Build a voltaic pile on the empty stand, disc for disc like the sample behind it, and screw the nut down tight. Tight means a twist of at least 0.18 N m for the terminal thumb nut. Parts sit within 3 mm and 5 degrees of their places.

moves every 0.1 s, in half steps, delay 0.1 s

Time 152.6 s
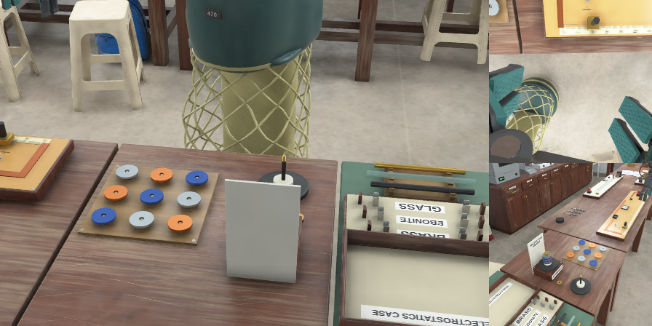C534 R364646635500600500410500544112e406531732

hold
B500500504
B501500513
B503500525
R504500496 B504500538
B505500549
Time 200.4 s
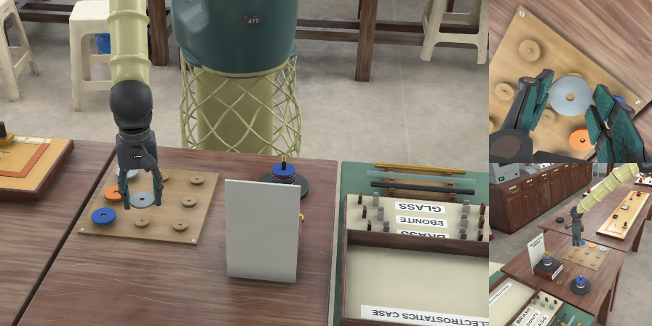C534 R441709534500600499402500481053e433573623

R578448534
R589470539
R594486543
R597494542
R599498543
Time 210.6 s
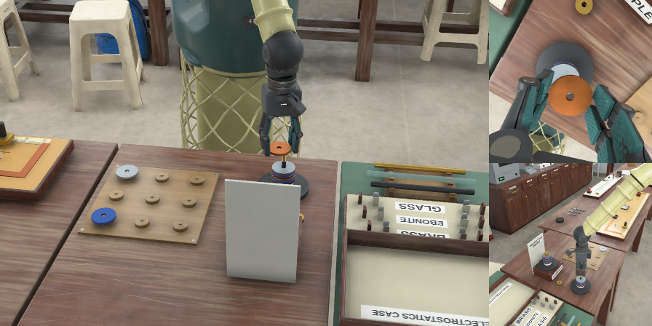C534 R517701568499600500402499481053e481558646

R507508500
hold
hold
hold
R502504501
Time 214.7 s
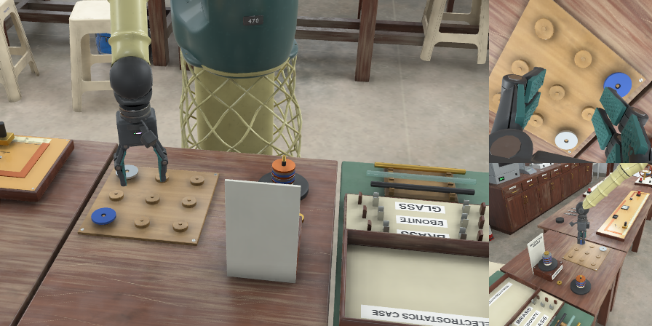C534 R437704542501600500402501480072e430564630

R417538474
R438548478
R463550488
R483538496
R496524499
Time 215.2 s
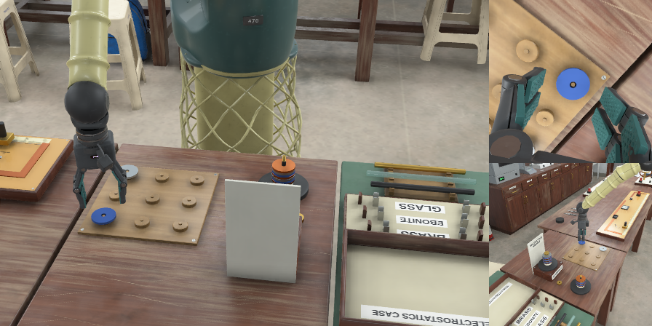C534 R417715536501600500402501480072e418575624

R502510501
hold
hold
hold
R502510501
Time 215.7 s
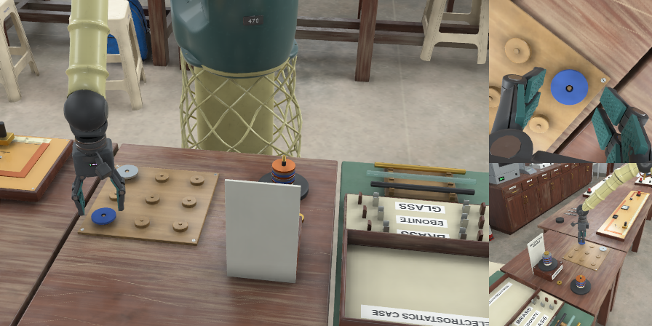C534 R417718536500600500402500481072e418577623

R502522501
R503526499
R501522498
R502516501
R502510501e494508498
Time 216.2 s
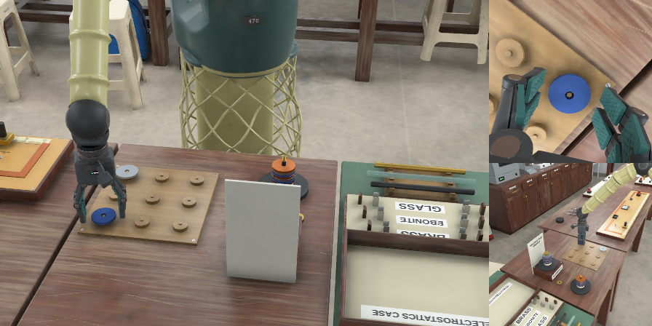C534 R417724536500600500402500481072e418580620

Re493504500
hold
hold
R502498501500500500473
hold
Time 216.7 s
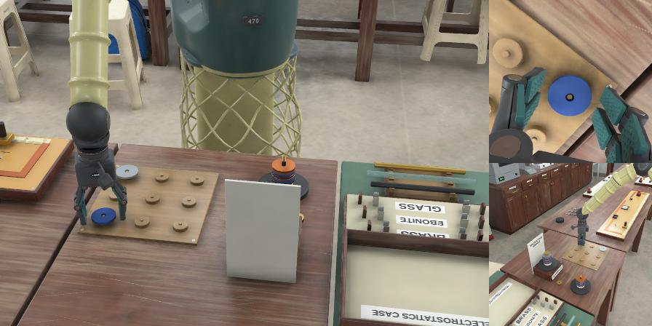C534 R417724536500600500402500481072e417581620

hold
hold
hold
hold
R502482501
R502460501500500500490
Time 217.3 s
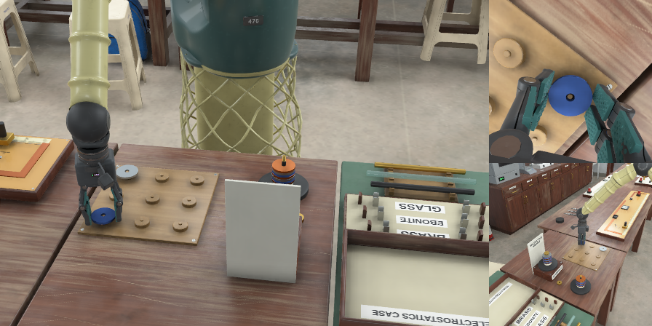C534 R417724536500600500402500481053e417581620

R509430504
R522410510
R547410516
R573426524
R591452529
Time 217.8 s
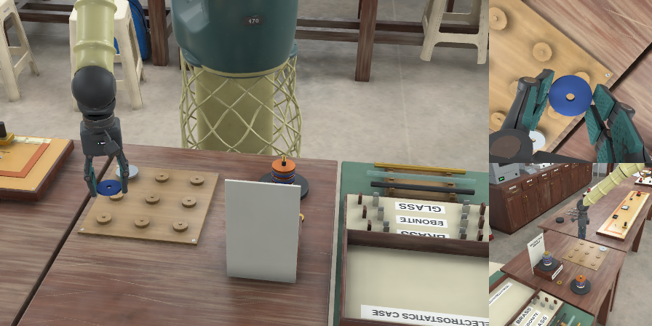C534 R424704538500600499402500481053e420569628

R602476534
R605490533
R608496532
R607500534
R605500533
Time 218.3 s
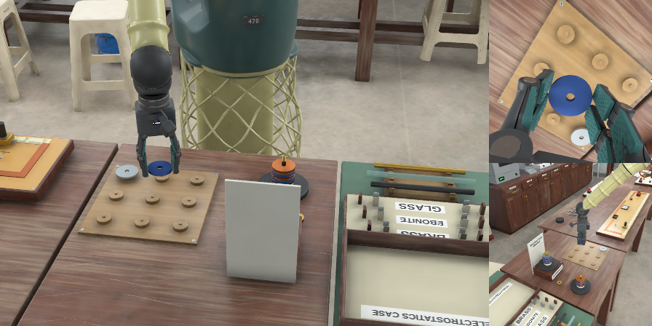C534 R449699546500600500402500481053e438560634

R605498533
R607498534
R607500534
R607500534
R604500535
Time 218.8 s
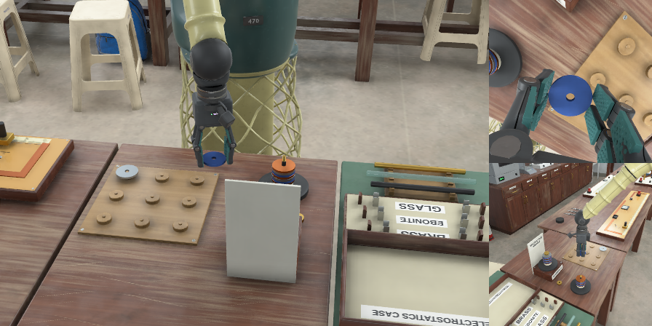C534 R481699556500600500402500481053e457557639

R604500535
R607500534
R603500532
R588504529
R573508524
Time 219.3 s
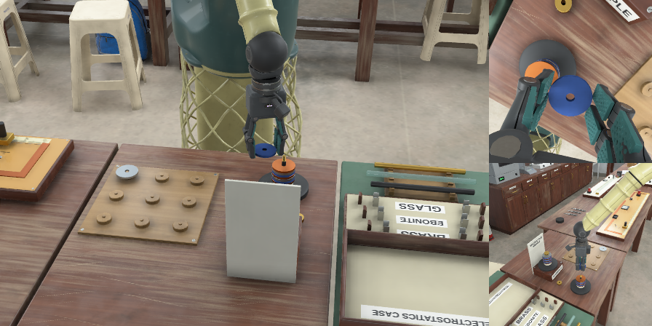C534 R510700565500600500402500481053e476557644

R545510515
R523512508
R509508504
hold
R500500500
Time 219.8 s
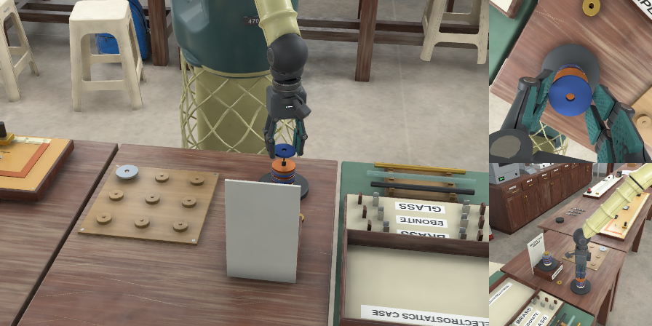C534 R519702569500600500402500481052e483559646

hold
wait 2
R500504500
R501512498
R501520498
R500524500
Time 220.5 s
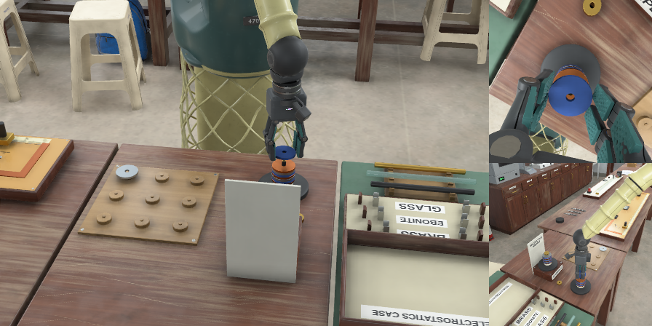C534 R519704568500600500402500481052e483560645

R500528500
R500530500
R500522500
R500510500500500500519
hold
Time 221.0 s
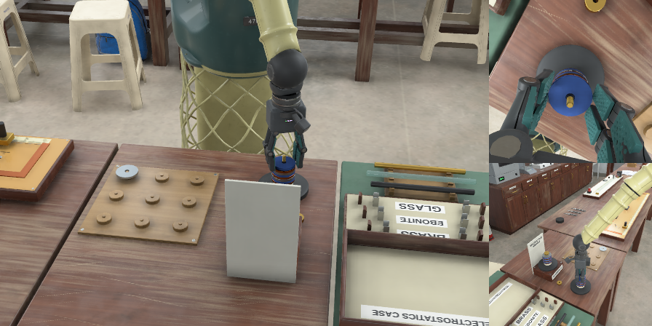C534 R519711568500600500402500481052e485564641

hold
hold
hold
hold
R500486500
R499470502
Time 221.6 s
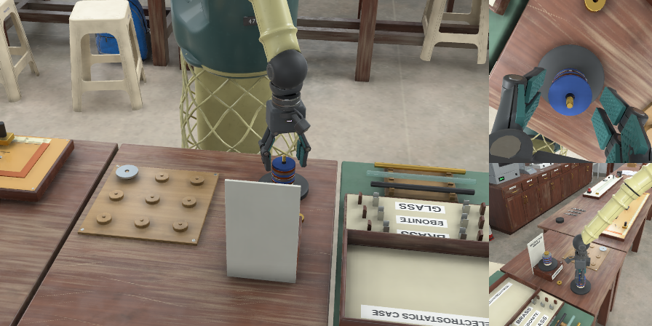C534 R519711568500600500402500481072e485564641

R489458502
R473456504
R442468508
R414486511
R401498512500500500500
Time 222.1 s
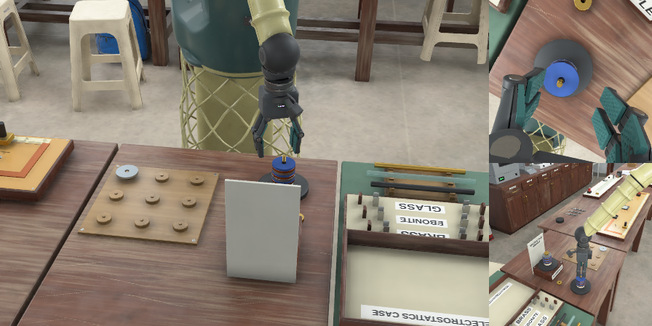C534 R512701569500600500402500481072e479557646

R397500511
R399502512
R399504512
R396504513
R396504513
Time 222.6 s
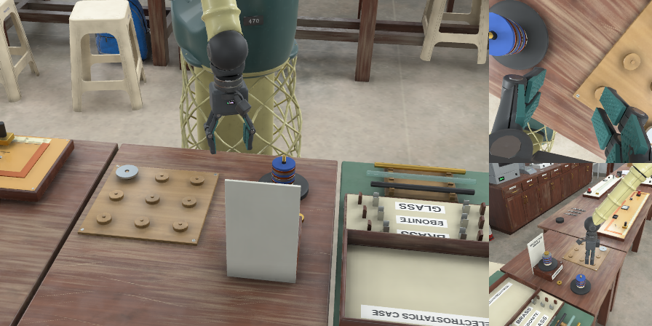C534 R484702572501600500402500481072e461551646

R397504511
R399504512
R399502512
R399504512
R399508512
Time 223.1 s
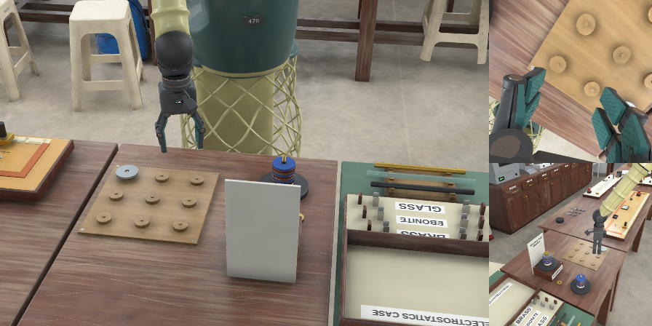C534 R455703576501600500402501481072e442549647

R399514512
R404526511
R412538510
R435548508
R461550505
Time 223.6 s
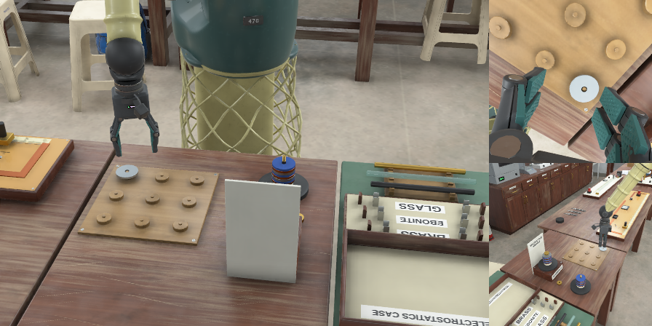C534 R429709579501600500402501481072e424551646

R483540503
R496526502
R502512501
hold
R500498500
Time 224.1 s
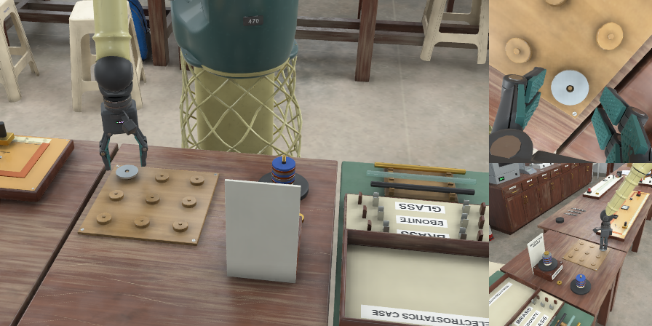C534 R423718580500600500402500481072e421556640

hold
R500500500
R503510499
R503520499
R500526500
R500524500
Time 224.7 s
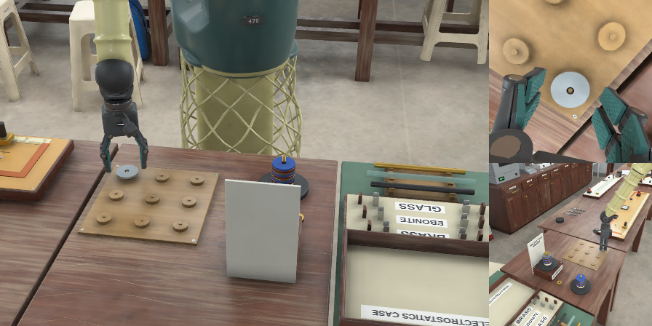C534 R423720579500600500402500481072e421558638

R500516500
R500508500
hold
R502500501
R502500501500500500473
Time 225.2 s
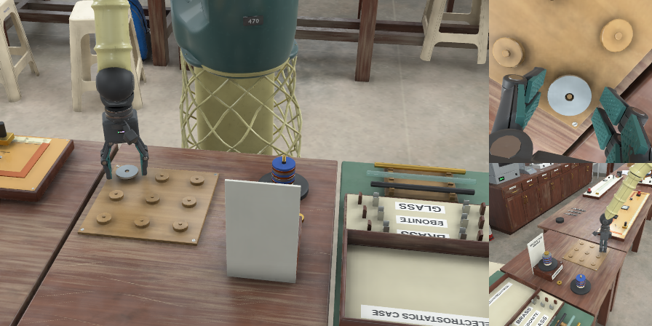C534 R423724579500600500402500481072e421560636

hold
hold
hold
hold
hold
R500484500
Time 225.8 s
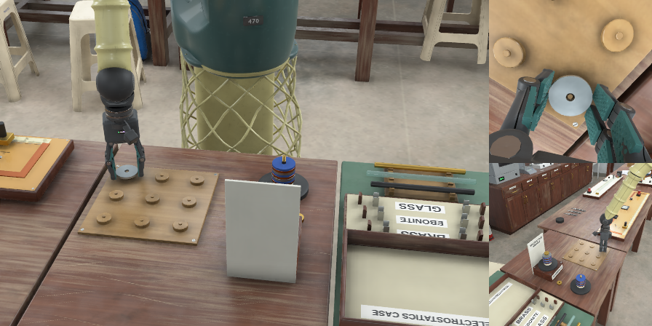C534 R423724579500600500402500481053e421560636

R500466500
R507438500
R519416500e507452552
R540412497e520452554
R561422495e536460543
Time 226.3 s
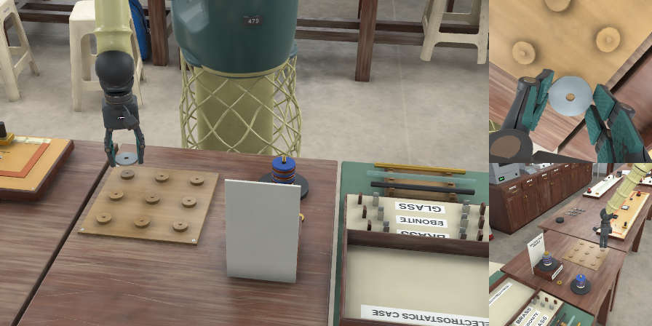C534 R425712579500600500402500481053e422553644

R580446491e551474524
R594468488e559486508
R601484488500500500500e563496498
R601494488
R603500489
